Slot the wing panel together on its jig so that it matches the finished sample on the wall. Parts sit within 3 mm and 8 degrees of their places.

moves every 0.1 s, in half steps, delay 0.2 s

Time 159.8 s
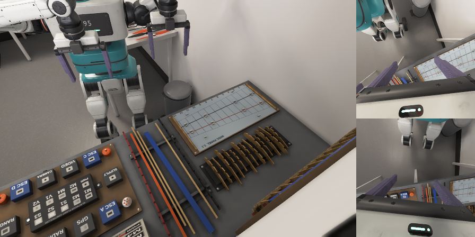C550 R417624402500600500598500520128e343567398 L490621438500600500598500521128e524563504

hold
B500500504
B500500516
B500500531
L502500502 B500500545
R502500500 B500500556
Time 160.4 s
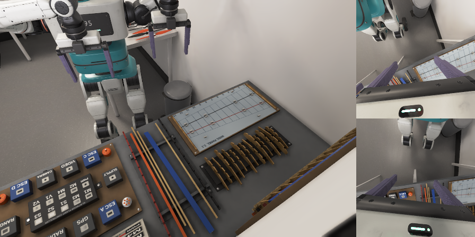C550 R420624403500600500597500524128e345567397 L492621441500600500597500524128e524563506

R502500500 L502500502 B500500565
R502500502 B500500570
B500500572
B500500569
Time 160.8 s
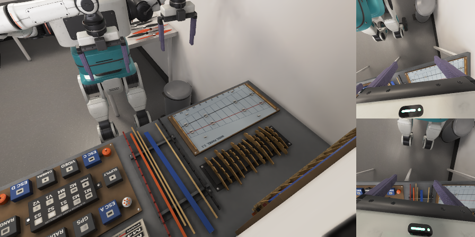C550 R438624410500600500590500543128e367567388 L501621462500600500590500543128e518564534

B500500563
B500500554
B500500543
B500500528
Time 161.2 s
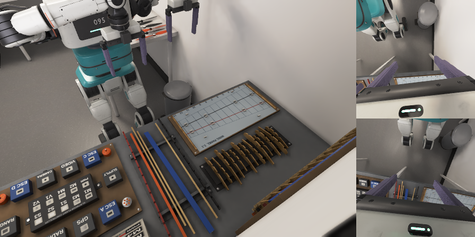C550 R453624420500600500580500559128e388567385 L505621483500600500580500560128e508564557

R498500498 L498500498 B500500513
L499500496 B505500500
B516500492
B529500487
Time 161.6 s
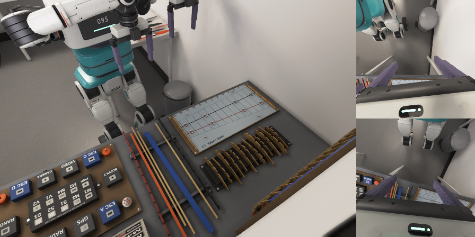C550 R457624423500600500577500564128e393567384 L505621488500600500577500564128e505563562

B541499483
B550499479
B557499475
B561499473
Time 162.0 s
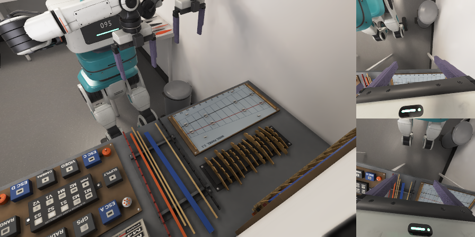C550 R463624407500600500580500560128e398567371 L515621469500600500580500560128e518563544

R500500498 B563498473
R498500498 B561498474
B557499475
B550499478
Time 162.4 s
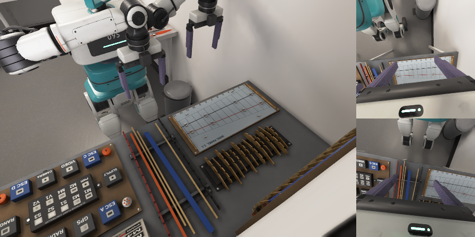C550 R472624379500600500585500553128e404567350 L529621438500600500585500553128e538563512

B541499482
B529499487
R499498504 B517500492
hold
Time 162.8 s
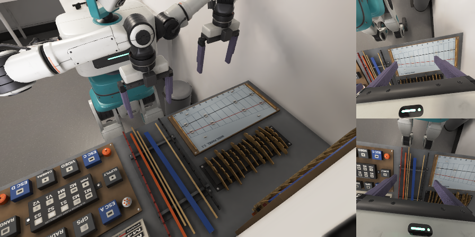C550 R477624360500600501588500548128e407567335 L537621415500600500588500548128e551563489

hold
hold
hold
hold
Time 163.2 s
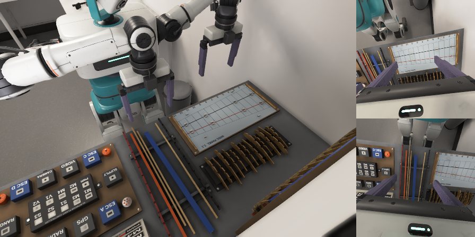C550 R477624360500600500588500547128e408567334 L538621414500600500588500548128e552563487

hold
hold
R488500498 L505506505500500500460
R473500494 L513516510500500500460
R447500489 L526532520500500500460
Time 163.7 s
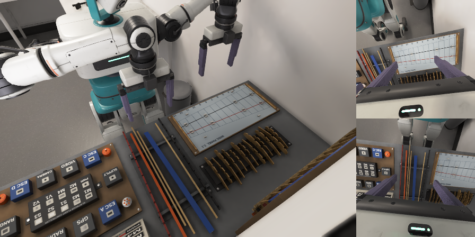C550 R477624359500600500588500547128e407567333 L538621414500600500588500548128e552564488

R425500486 L535544527
R421500487 L533550527500498500460
R427500488 L529550522500498498460
R431500487 L530548518502500498460
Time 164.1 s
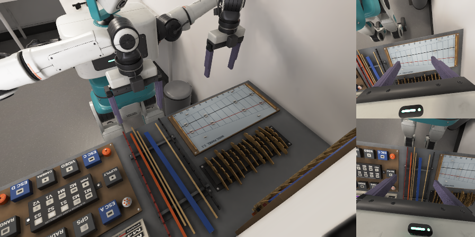C550 R465624357501600500588500547128e393568329 L544628419499600500588501548088e557580492

R425500486e426506496 L528556514502500498460e519632480
R400500480e399512502 L526580500502500498465e503606490
R378500477e376524509 L519598482502498500500e495534507
R380500477e380528518 L498578459500498498500e502424502
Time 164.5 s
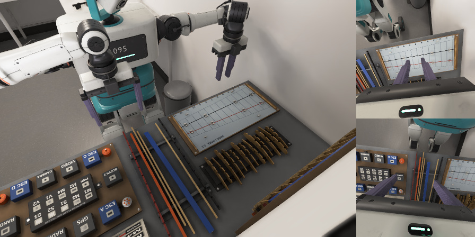C550 R448624354501600500588499547128e375571328 L550640421499600499588501548019e560607489

R396500480 L480552443e506348471
R400500480 L469538431500498498500e505334432
R388500479 L453532415
R380500477 L441522401
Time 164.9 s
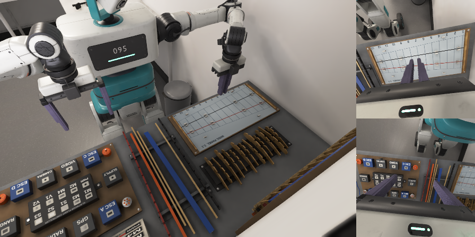C550 R424624349501600500588499547128e350578334 L548656412500600501587499549013e561581483

R390500479 L432516394
R412500482 L428514391496498501500
R441500488 L428512393
R465500493 L428512393e473500375
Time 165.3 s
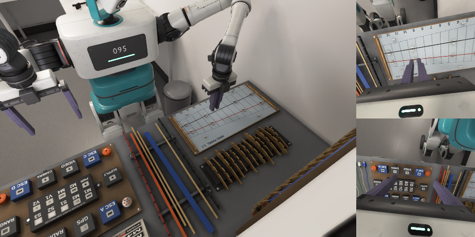C550 R400624344501600500588499547128e329588346 L536661391501600502587498549013e557562451

R484500496 L428516393e474522381
L428520395e486558393
L439518415e507590422
L466512453498498502500e513572463
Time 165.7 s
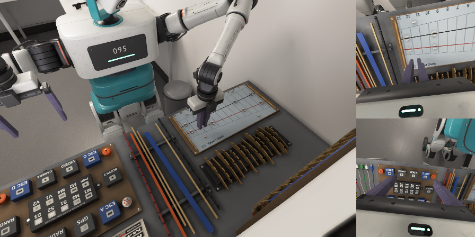C550 R393624343500600500588500547128e326590349 L523663372501600501586499550013e553562431

Le507526493
hold
hold
R500500500
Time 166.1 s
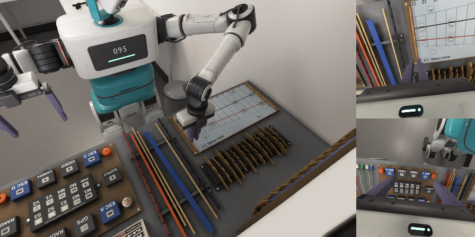C550 R393624343500600500588500547128e326590349 L516666360500600500586499551013e554575420

hold
L502498500
L510496499498496500500
L522494501496492499500
L534490503496488499500e507486523
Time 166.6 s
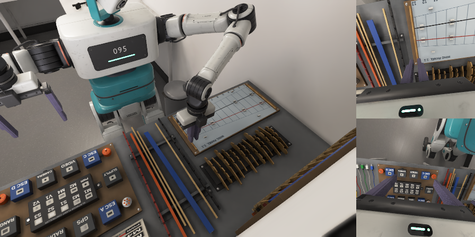C550 R393624343500600500588500547128e326590349 L516665360500600499586500552013e554575421

L546486504496482497500
L558480506494476497500
L567476509492472497500e515484551
L577472513490468497500e514480558
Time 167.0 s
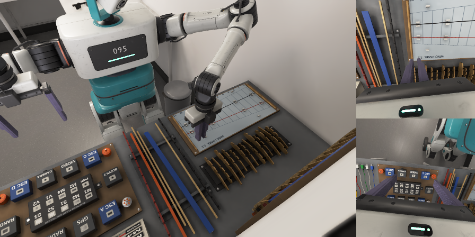C550 R393624343500600500588500547128e326590349 L526662361502600496578501562013e556572428

L580470517488464498500e515482567
L586470524488460500500e514486575
L587470530485458504500e513492583
L584470534483454506500e512500590
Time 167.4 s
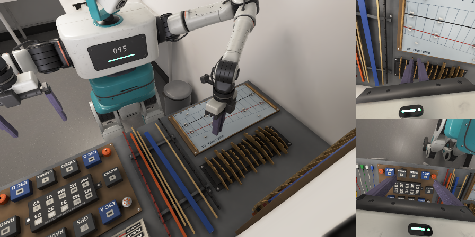C550 R393624343500600500588500547128e326590349 L543656365505599488559507581013e560569443

L579474539483452510500e510508592
L571480540482452514500e507520594
L561486539479450517500e503530593
L549492537477452521500e501546593
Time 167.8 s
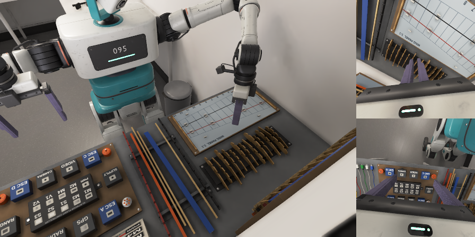C550 R393624343500600500588500547128e326589349 L561650373503597476526523594013e562571463

L538498535479456523500e498556587
L528508534483466522500e496560572
L520514533490480517500e494556556
L515516536497496506500e495550538
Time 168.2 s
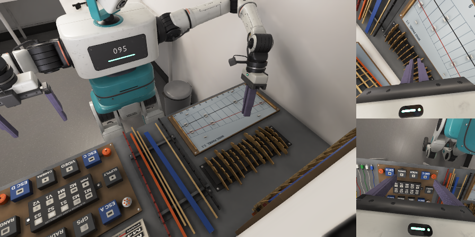C550 R393624343500600500588500547128e326590349 L569650381497592460490539591013e561583482

L512520542504508499500e494540529
L508522544509516495500e495536522
L503522539509522495500e498540512
L496524532509524495500e502538502
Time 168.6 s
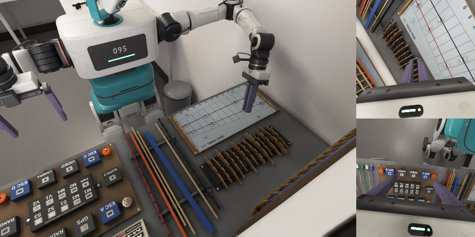C550 R393624343500600500588500547128e326590349 L572654390494592461492538592013e560594489

Re498500502 L489524525508526497500e502538500
L483522518508528497500e503542492
L481518509509530495500e507536481
L475520505509532495500e507536475
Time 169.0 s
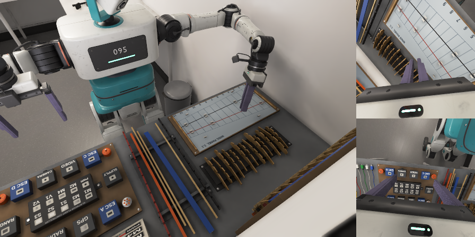C550 R393624343500600500588500547128e326589349 L570659395489594468512533594013e560603489

L474514498509534495500e508536473
L476510497507534495500e509530465
L477506493507534495500e509524465
L477504491507534493500e509518461
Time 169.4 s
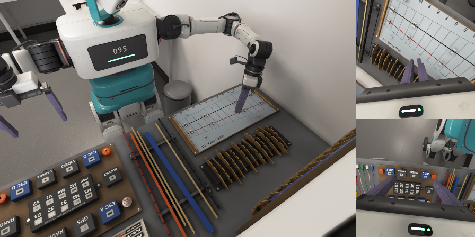C550 R393624343500600500588500547128e326590349 L565662395486596477536526589013e562610483

L482500487507534491500e510514459
L484496488507534491500e508514457
L485492490507532491500e507506461
L489492490507528491500e507500463
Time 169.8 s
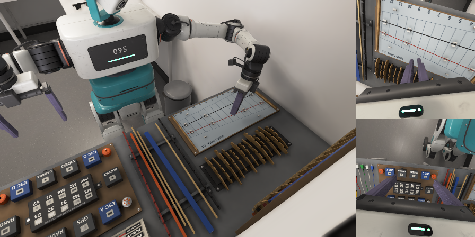C550 R393624343500600500588500547128e326589349 L560662392487598486560519578013e564613475

L491490491507526491500e507496465
L493488491507526491500e505498464
L495488493505522491500e504494470
L497490494505518491500e504492472
